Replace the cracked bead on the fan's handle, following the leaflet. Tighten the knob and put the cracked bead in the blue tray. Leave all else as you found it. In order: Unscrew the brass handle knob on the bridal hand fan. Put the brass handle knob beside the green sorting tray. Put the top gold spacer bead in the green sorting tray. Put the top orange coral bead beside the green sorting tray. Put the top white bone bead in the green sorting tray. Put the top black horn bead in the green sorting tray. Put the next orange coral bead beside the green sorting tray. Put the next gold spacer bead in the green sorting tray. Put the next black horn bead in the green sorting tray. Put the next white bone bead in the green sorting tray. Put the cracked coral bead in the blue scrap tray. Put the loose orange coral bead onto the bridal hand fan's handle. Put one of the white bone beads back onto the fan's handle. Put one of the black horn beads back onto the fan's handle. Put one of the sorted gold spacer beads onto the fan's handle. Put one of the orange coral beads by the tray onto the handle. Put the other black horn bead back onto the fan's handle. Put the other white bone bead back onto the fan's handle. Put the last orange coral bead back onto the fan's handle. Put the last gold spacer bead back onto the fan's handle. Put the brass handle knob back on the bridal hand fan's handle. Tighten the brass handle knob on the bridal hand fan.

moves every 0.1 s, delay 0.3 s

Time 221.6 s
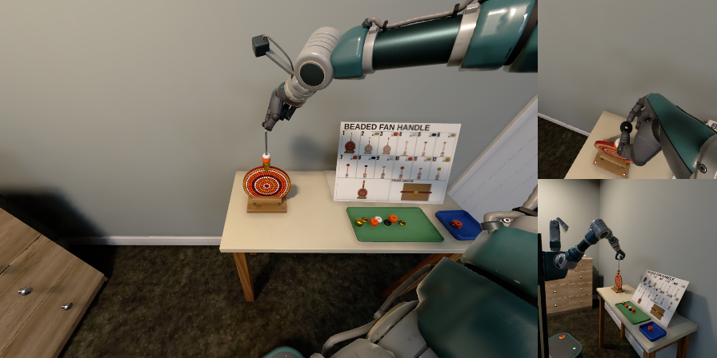C542 R498554367458591501503500600010t517528607i518563609m507544567r490542559l479541554e582498290 E475542

hold
hold
hold
R499500499
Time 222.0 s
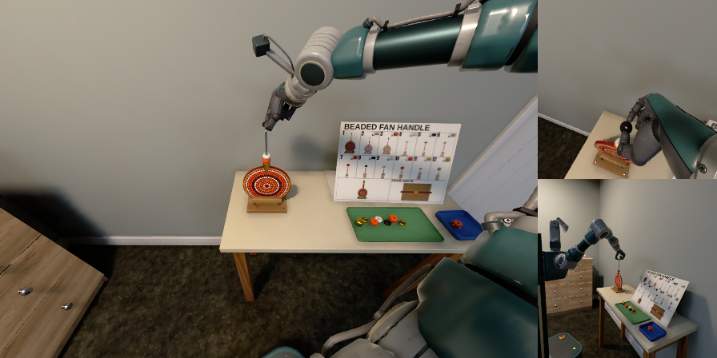C542 R498554367458591501503500600010t517528607i518563609m507544567r490541560l479540554e582498290 E475542

R498500500
R496500500
R497502499
R498503499
R500504499
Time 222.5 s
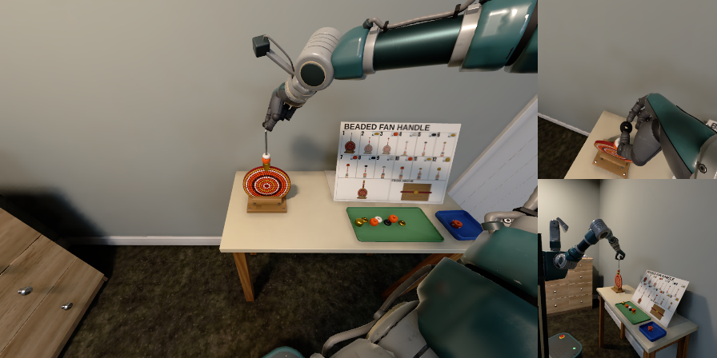C542 R498554367458591501503500600010t517528607i518563609m507544567r490541560l479540554e581498290 E475542

R500505498
R500506498
R499505499
hold
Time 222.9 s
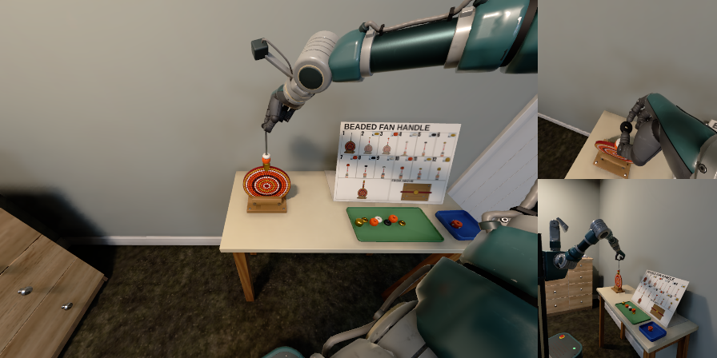C542 R497556368457591501503500600010t517528607i518563609m507544567r490541560l479540554e581498291 E475542

hold
hold
R499505498
R499511498
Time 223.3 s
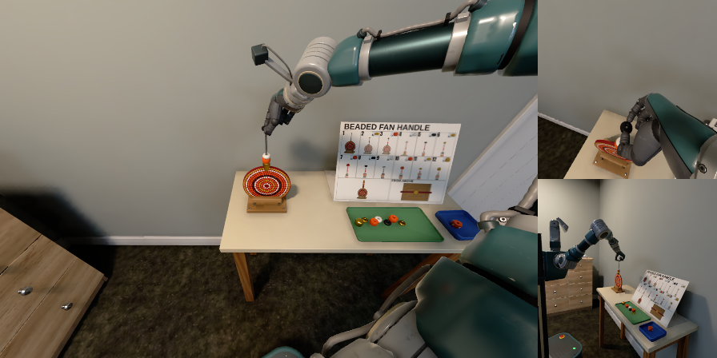C542 R497557368458591501503500600010t517528607i518562609m507544567r490541560l479540554e581498291 E475542

R499520498
R499525498500499500500
R499529498e504514512
R499529498e504515513
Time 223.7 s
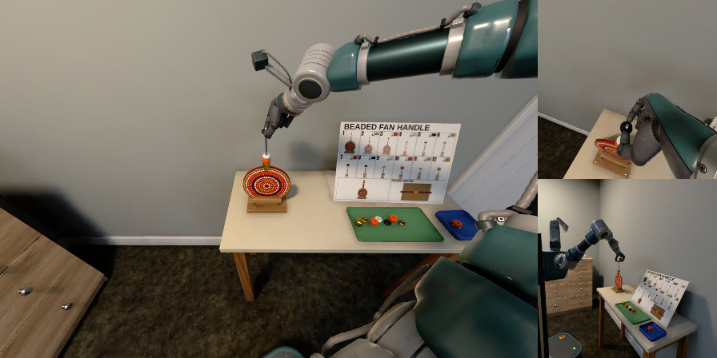C542 R497561367458591501503500600010t517528607i518562609m507544567r490541560l479540554e580499292 E475542

R499526498
R499521498
R499515497
R499510497
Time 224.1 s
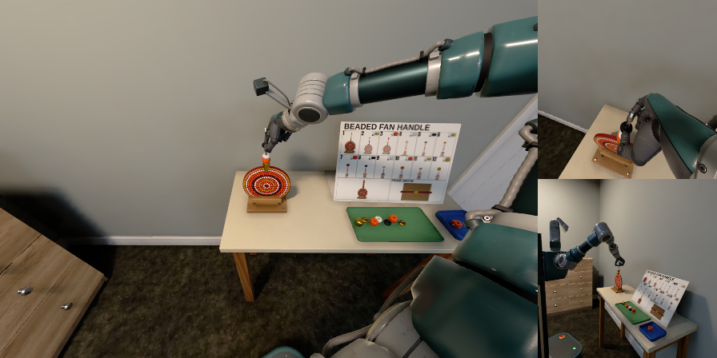C542 R497573367458591500502500600010t517528607i518562609m507544567r490541560l479540554e581503296 E475542

R499505498
hold
Rt501502499
hold
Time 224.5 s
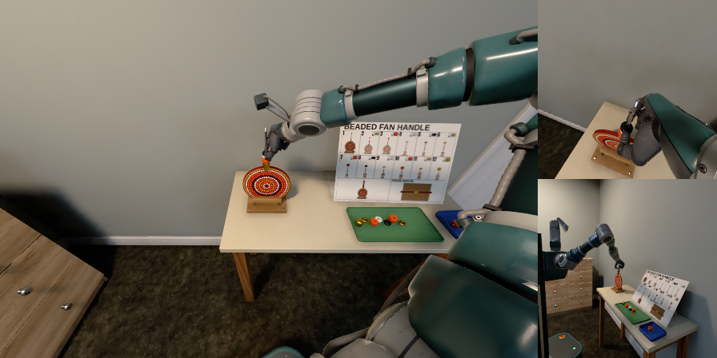C542 R497578367458591501502500600010t517529607i518563609m507544567r490541560l479540554e580504298 E475542

Rt501503498i501494497m500500499r500501499l500501499
Rm500500498r500501498
Rl500501498
Rt500502499i500496498l500500499
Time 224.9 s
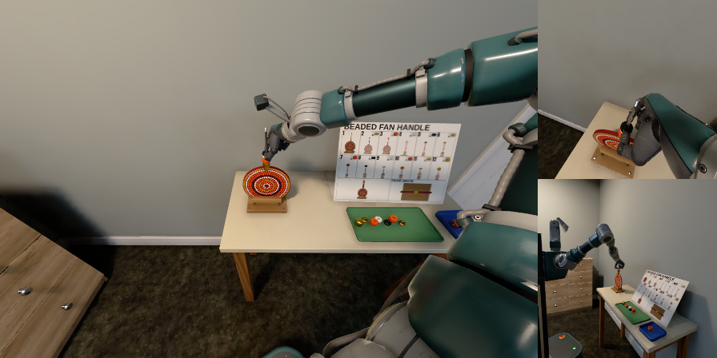C542 R497578367458591501502500600010t517529607i518563608m507544567r490541560l479540554e580504298 E475542

R499500498500501500500t500501500i500498500m500500501r500500501l500500501
Rt500499500i500501500
R499500498500501500500t500498500
R501500499t500497500i500502500
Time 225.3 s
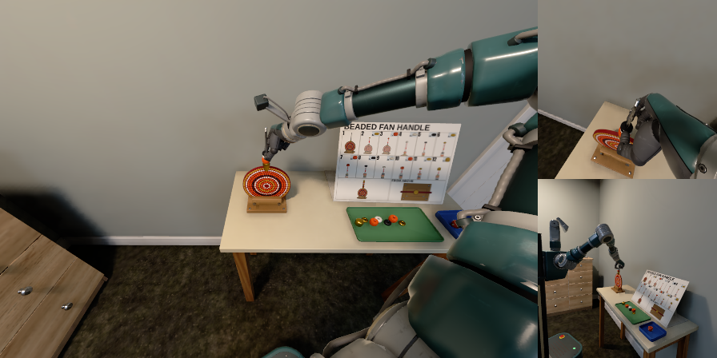C542 R497578367458591501502500600010t518529607i518563608m507544566r490542558l478541553e580504298 E475542

R506498499t500497500i500503500
R514496499t499494500i499508500m500500502r500499501l501499501
R528495497i499508500m500499504r500500502l500500502
R538497495500501500500i499505500m500500505r500500503l500500502
